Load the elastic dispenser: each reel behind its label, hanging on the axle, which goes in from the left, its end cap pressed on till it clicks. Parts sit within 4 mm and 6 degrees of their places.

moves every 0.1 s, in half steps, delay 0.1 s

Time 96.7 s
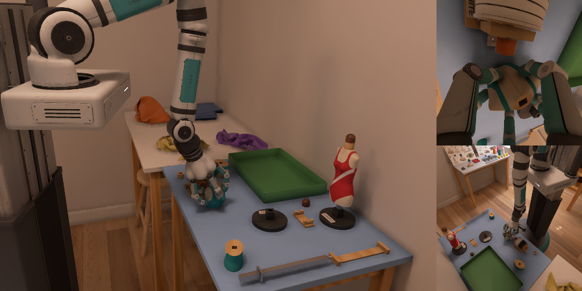C522 R497647507540591513584469456049t500469647i535488646m520531647r483524646l460487646e478488502

R497502499t500499500i501500500m500501500r500501500l499500500
Rm501501500
Rt500499500i501500500r500501500
Ri501500500m501500500r499500500l499500500
Rt500497500i503499500m502502500r498502500l497499500
Rt500492500i507498500m505505500r494507500l493498500
Rt500488500i509498500m508507500r492510500l491497500
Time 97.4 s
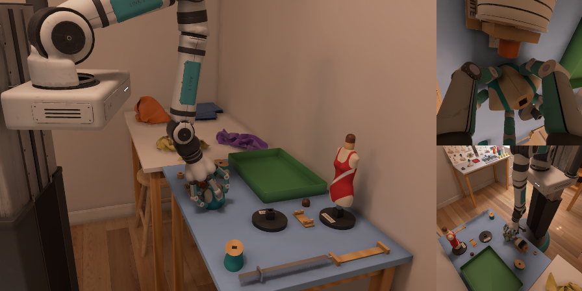C522 R497648507540591513584469456056t500465647i538487647m521534647r481527647l457486646e478490503

Rt500487500i511497500m508507500r491512500l489496500
Rt500488500i511497500m508508500r492511500l489496500
Rt500489500i511497500m507508500r492510500l489496500
Rt500490500i510497500m506508500r493509500l490497500
Ri506498500m503504500l494498500
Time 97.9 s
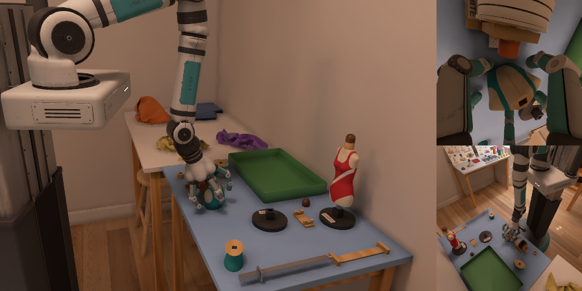C522 R497648507540591513584469456092t500447647i553482647m533545647r469542647l442481647e478490503

Ri502500500l498500500
Ri499501500m500499500l501500500
Ri498501500l502501500
Rl503501500
Rl503501500
Rl503501500
Rl503501500
R499496498t500497500i502499500m501502500r498502500l501500500
R499484498t500494500i505498500m503505500r496505500l496499500
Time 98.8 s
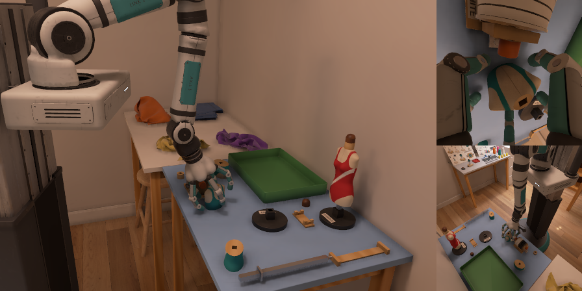C522 R497648507540591513584469456101t500442647i556482647m535547647r466547647l443481647e478490503

R499468498t500491500i509497500m505507500r495508500l492497500
R497448497t500489500i511496500m506509500r494509500l490497500
R497434499t500489500i511496500m507509500r493509500l489496500
R499426498t500488500i511496500m507510500r493509500l489496500
R499424498t500489499i511497499m507510499r493509499l489496499
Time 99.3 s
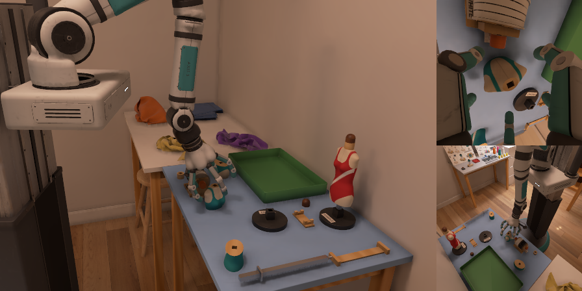C522 R497636507540591513584469456128t500427647i568478647m542558647r458558647l431478647e474479500

R499424498t500489499i511497499m507510499r493510499l489497499
R499426498t500488500i511497500m507509500r493510500l489497500
R499442498t500491500i509497500m506507500r494508500l492497500
R499460498m503504500r497504500
R497478499
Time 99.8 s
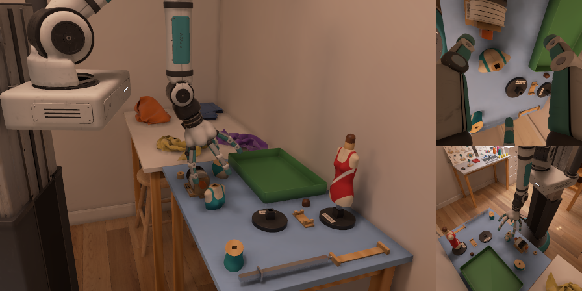C522 R497619507540591514584469456158t500410647i585473647m553572647r447572646l415472646e464461492

hold
hold
hold
hold
hold
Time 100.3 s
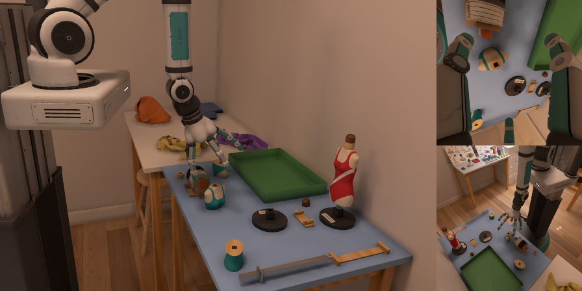C522 R497617507540591513584469456158t500410647i586472647m553573647r447573646l415472646e462459491

hold
hold
hold
hold
hold
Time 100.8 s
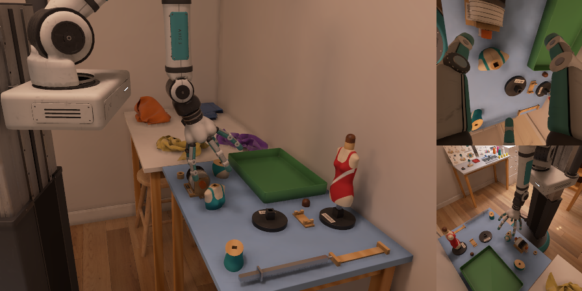C522 R497617507540591513584469456158t500410647i586472647m553573647r447573646l415472646e462459491

done
